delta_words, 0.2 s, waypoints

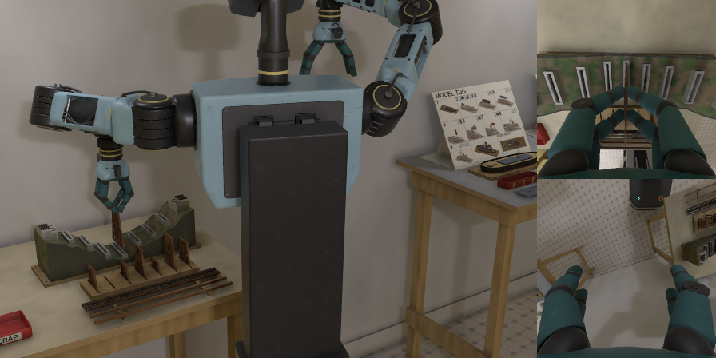R 159 389 1920, 0 100 0, -97 0 -23, 112, tips 19 -66 131, 19 66 131, -19 66 131, -19 -66 131. L -410 726 1798, 0 100 -1, 84 0 54, 0, tips 19 6 131, 19 -9 131, -19 -8 131, -19 7 130. Base. Camera 881, 0 34 94, 100 0 0

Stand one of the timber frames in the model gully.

R right 0 tipaway 0 L left 1 down 4 near 1 tipaway 0t500489495i500517492m500516492r500487493 B500500500
